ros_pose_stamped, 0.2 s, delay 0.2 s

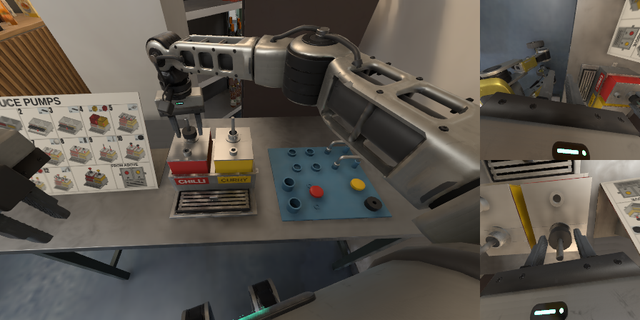R 544 0 934, 0 0 -100, 11 99 0, 52. L 280 200 1031, 0 0 -100, 92 -38 0, 22. Base. Head -17 49. Camera 115 -23 1267, 63 -19 -75, -29 -96 0
right_pose: {position: {x: 0.5440, y: 0.0005, z: 0.9343}, orientation: {x: 0.057, y: 0.998, z: 0.000, w: 0.000}}
right_gripper: {position: 0.0517}
left_pose: {position: {x: 0.2801, y: 0.1997, z: 1.0312}, orientation: {x: 0.832, y: 0.555, z: -0.001, w: 0.001}}
left_gripper: {position: 0.0221}
base: {forward: 0.0000, left: 0.0000, turn_left: 0.000}
head: {pan: -0.299, tilt: 0.851}

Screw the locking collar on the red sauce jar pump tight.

right_pose: {position: {x: 0.5441, y: 0.0005, z: 0.9344}, orientation: {x: 0.084, y: 0.996, z: 0.000, w: 0.000}}
right_gripper: {position: 0.0007}
